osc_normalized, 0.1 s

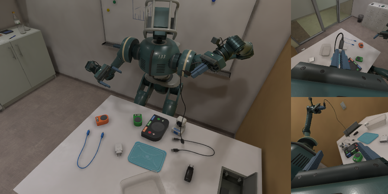R 333 -166 275, 14 99 -8, 89 -15 -42, 110. L 413 315 499, 62 -58 -53, -76 -62 -21, 6. Base. Camera 1086 403 907, -70 -32 -64, -44 90 3

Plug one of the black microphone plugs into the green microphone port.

[0.000, 0.000, 0.000, 0.000, 0.000, 0.000, -1.00, 0.007, 0.020, -0.028, -0.008, -0.022, 0.025, 1.00, 0.000, 0.000, 0.000]
